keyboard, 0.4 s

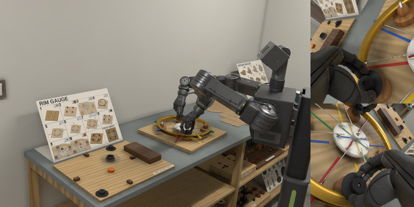R 205 709 1991, 2 100 5, -37 5 -93, 30, tips 13 18 104, 20 60 105, 5 61 105, -9 34 56, -18 33 50. L 226 709 1734, 5 100 2, 96 -6 28, 30, tips 13 -18 104, 20 -60 106, 6 -61 105, -9 -34 55, -18 -33 50. Base. Camera 787, 2 31 95, 100 -7 0

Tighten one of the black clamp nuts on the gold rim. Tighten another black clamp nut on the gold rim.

R> d2 e45 L> d1 f1 e45
